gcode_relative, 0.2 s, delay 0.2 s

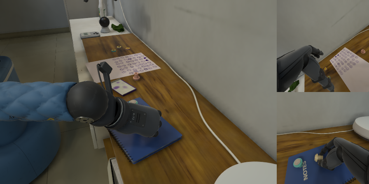R 598 -495 27, 16 59 -79, 89 -43 -14, 4, tips 17 32 124, 25 62 125, 6 45 64, -14 43 56. L 597 9 277, 0 0 -100, -100 0 0, 96, tips 17 13 122, 29 -106 123, 6 -107 125, -18 -107 121. Camera 467 -859 380, 26 80 -55, 95 -32 -2

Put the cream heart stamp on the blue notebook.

T1 G91 G1 X-0.7 Y2.0 Z1.6 A-5.4 B1.2 C-0.1 S16.5
T1 M100 (thumb) 0.5 -9.9 0.0
T1 M100 (index) 1.2 8.1 0.1
T1 M100 (middle) 0.0 -1.0 4.1
T1 M100 (ring) -0.2 -1.6 3.6
T2 G91 G1 X0.0 Y-0.1 Z0.0
